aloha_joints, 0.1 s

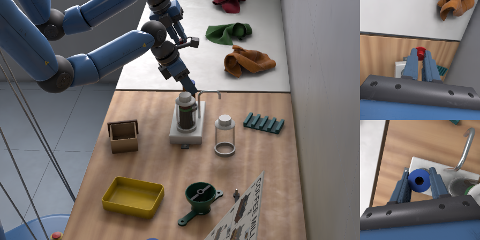R joints -32 21 76 -10 -72 -158, 592 59 907, 44 8 -89, 20 -98 0, 38. L joints 1 12 104 0 -92 -103, 591 221 991, 42 0 -91, 89 -22 41, 14. Torso joints 768. Base. Camera 386 -1449 1831, 9 82 -57, 99 -14 -4
[0.009, 0.218, 1.819, 0.001, -1.602, -1.802, 0.15, -0.557, 0.363, 1.330, -0.173, -1.254, -2.766, 0.41, 0.768, 0.000, 0.000, 0.000]

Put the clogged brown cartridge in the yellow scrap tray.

[0.007, 0.206, 1.842, -0.001, -1.608, -1.801, 0.00, -0.561, 0.355, 1.435, -0.170, -1.340, -2.778, 0.30, 0.769, 0.000, 0.000, 0.000]
